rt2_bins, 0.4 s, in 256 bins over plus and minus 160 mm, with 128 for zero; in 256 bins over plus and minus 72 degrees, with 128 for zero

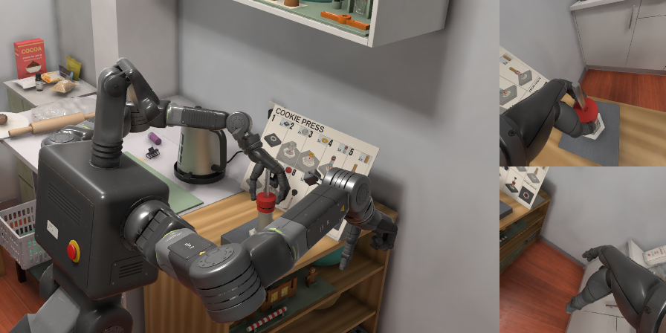R 370 -468 330, 0 0 -100, 100 0 0, 96, tips 15 -12 123, 23 106 124, 6 106 125, -10 40 66, -21 39 60. L 548 14 168, -31 -24 -92, -62 79 0, 53, tips 17 -12 125, 24 -80 125, 6 -80 125, -10 -43 56, -22 -42 51. Base. Camera -555 -1137 1114, 59 66 -47, 76 -65 4

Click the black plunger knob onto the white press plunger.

0 128 128 128 128 128 128 0 128 128 128 128 128 128 128 128 128 128 128 128 128 128 128 128 128 156 129 128 131 71 127 134 128 128 121 128 128 121 128 128 129 133 128 129 131 128 128 128
